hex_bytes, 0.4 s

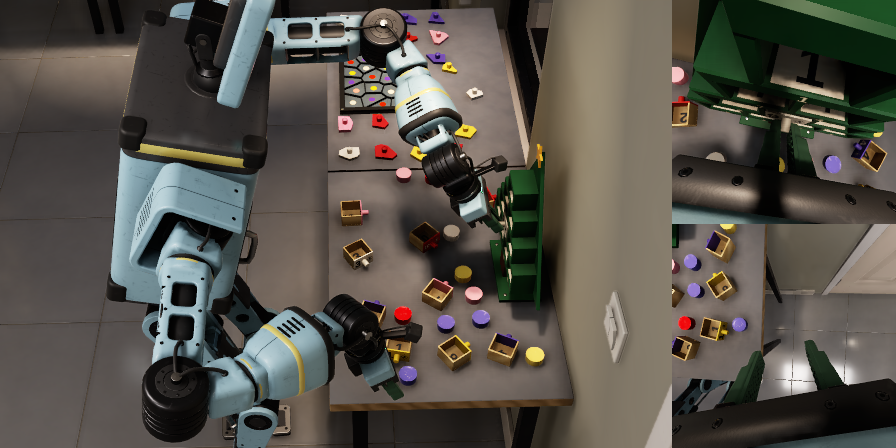R 58 1439 942, 34 94 9, 26 0 -97, 50. L 291 1482 1346, 55 83 2, 2 1 -100, 10. Base. Camera 1639, -2 74 67, 100 3 0

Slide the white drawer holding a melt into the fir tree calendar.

8008008008008008008B48237FF819800800800C8D800800800
